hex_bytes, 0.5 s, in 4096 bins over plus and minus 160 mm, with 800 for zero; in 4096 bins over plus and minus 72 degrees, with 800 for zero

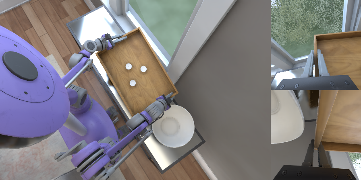R 235 1011 262, 57 64 52, -51 -22 83, 11. L -53 911 599, 74 38 55, 51 22 -83, 11. Camera 1960, 2 96 28, 100 -2 0

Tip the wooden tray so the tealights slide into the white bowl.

4677F35A57A55CE84CFFFC2981A67484DA38861FFF
